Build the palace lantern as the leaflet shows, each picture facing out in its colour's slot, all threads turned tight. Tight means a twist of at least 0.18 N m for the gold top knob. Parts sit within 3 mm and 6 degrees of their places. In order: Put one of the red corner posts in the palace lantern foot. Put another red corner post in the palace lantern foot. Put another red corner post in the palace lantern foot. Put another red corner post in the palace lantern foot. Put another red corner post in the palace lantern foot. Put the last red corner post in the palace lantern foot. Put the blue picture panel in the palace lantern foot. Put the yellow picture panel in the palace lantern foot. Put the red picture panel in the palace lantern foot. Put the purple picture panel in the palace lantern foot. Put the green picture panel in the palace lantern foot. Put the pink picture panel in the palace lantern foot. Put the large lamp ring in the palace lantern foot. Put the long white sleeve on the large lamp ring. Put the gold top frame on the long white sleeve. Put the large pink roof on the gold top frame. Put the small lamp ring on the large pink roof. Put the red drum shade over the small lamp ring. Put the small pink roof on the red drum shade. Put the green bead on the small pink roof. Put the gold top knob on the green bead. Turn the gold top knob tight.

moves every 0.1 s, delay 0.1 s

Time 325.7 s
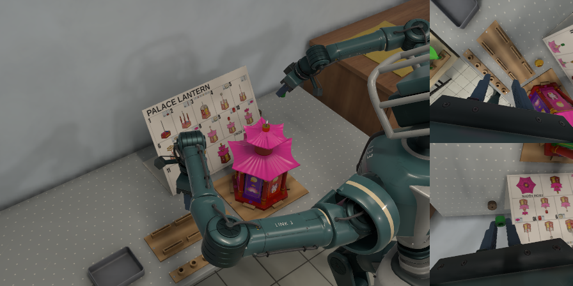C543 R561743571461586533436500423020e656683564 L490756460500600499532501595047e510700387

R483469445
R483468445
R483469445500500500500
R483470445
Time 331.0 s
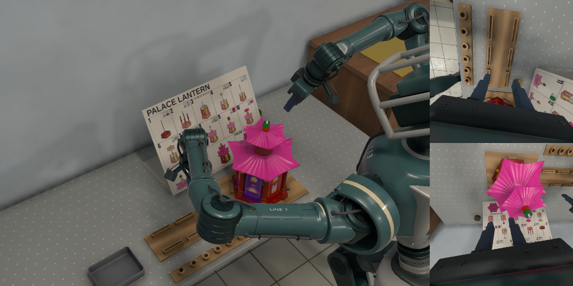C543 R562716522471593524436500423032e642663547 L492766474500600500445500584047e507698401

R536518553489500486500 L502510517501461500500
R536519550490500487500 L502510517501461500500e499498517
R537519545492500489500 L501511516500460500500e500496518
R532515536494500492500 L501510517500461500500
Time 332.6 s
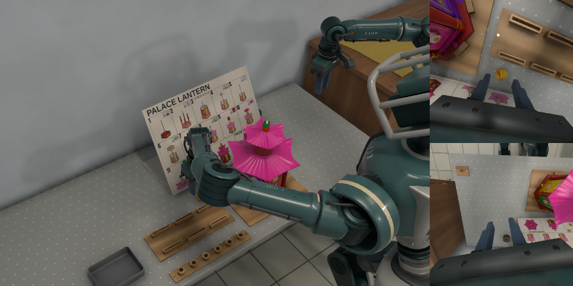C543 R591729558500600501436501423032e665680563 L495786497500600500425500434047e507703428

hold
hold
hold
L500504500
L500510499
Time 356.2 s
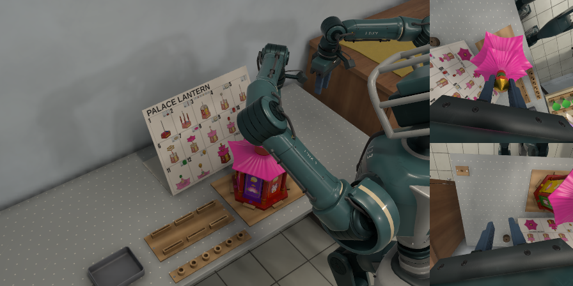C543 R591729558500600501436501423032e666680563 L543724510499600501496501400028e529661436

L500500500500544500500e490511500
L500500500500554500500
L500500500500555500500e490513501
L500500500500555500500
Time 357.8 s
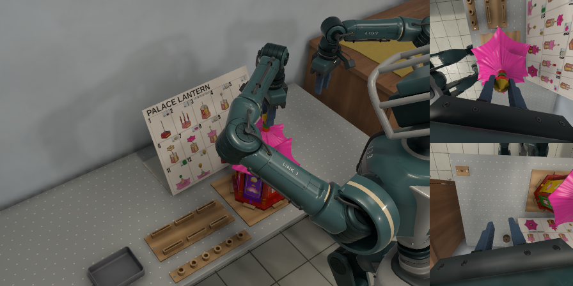C543 R591729558500600501436501423032e666680563 L543724510501600500479500598028e517680440

L500501500501555500500
L500501500501553500500
L500501500500549500500e498506502
L500501500500542500500
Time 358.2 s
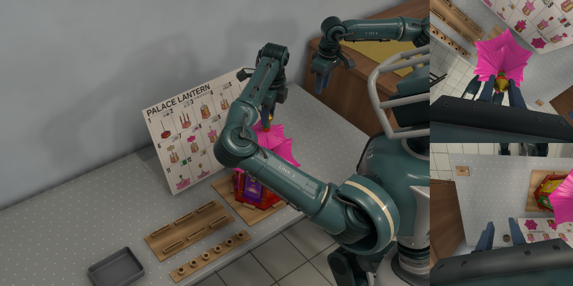C543 R591729558500600501436501423032e666680563 L543724510501600500554500584028e516685441

L500501500501537500500
L500501500500529500500
L500501500500522500500
L500501500500516500500
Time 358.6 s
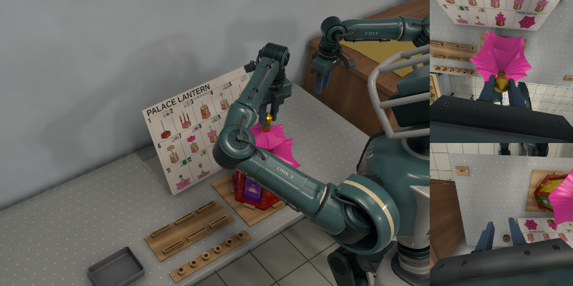C543 R591729558500600501436501423032e666680563 L543724510500600500589500546028e515687442

L499501500500512500500
L499501500500507500500
hold
hold
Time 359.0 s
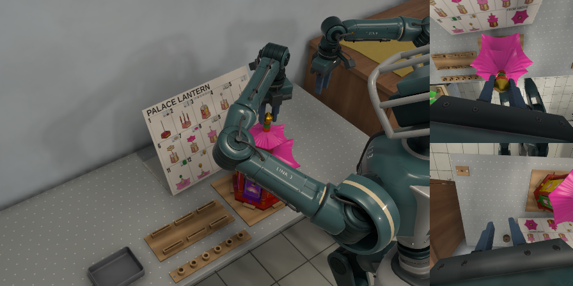C543 R591729558500600501436501423032e666680563 L544724510500600500595500531028e515688442

L499501500500501500512
hold
hold
hold
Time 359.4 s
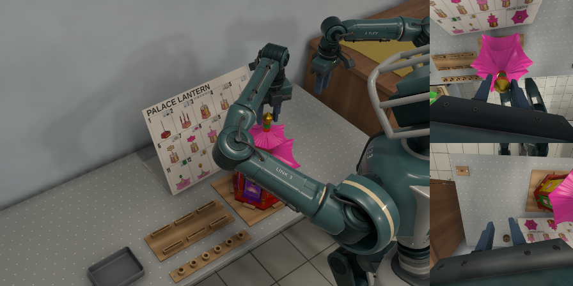C543 R591729558500600501436501423032e666680563 L543724510500600500595500530040e515688442

hold
hold
L500493500e502493499
L500485500e505485497
L500475500e508478497
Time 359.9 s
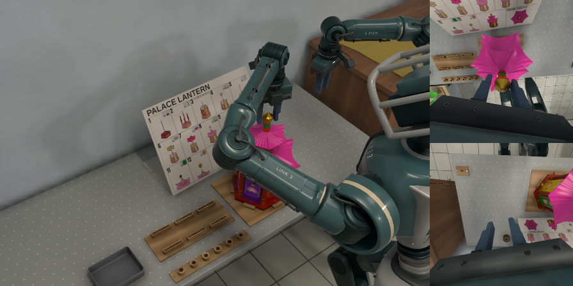C543 R591729558500600501436501423032e666680563 L543722510500600500595500530040e515687442

L500470499e509479497
L497469493e508477490
L491473483e503481481
L480483470e492493468
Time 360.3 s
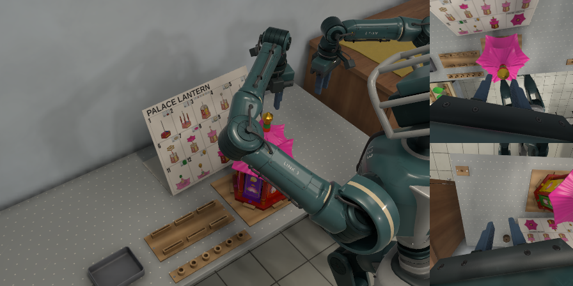C543 R591729558500600501436501423032e666680563 L542711508500600500596500530040e519678440

L472496460e484505459
L471508460e483512458
L476512465e487513462
L484510474
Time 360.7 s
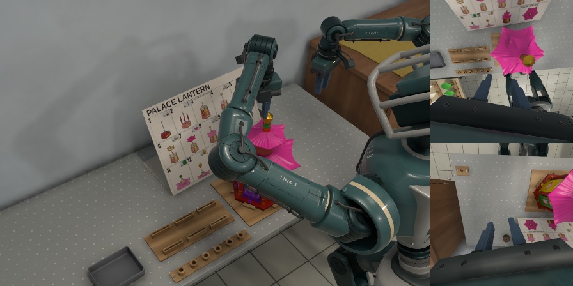C543 R591729558500600501436501423032e666680563 L531710493500600500595500530040e514678425

L490505482
L495501491
hold
hold
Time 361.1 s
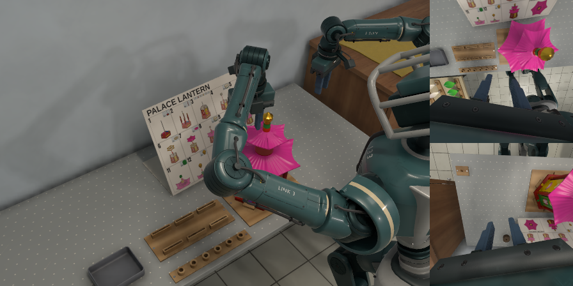C543 R591729558500600501436501423032e666680563 L528711486500600500595500530040e512681417

hold
hold
hold
hold
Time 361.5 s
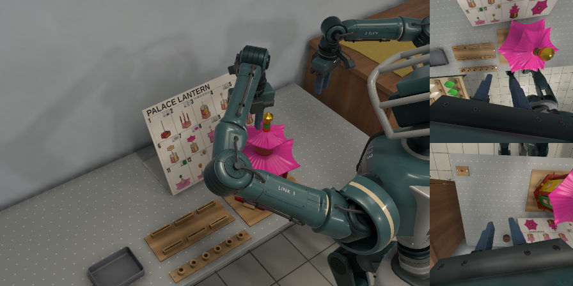C543 R591729558500600501436501423032e666680563 L528711486500600500595500530040e512681417

hold
hold
hold
hold
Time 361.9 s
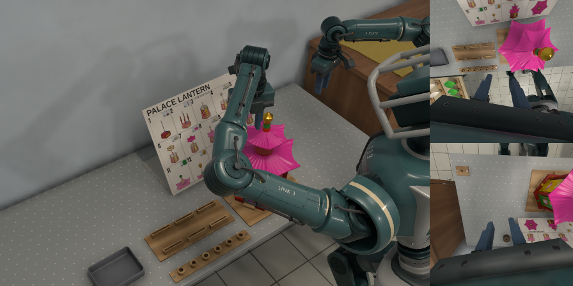C543 R591729558500600501436501423032e666680563 L528711486500600500595500530040e512681417

done
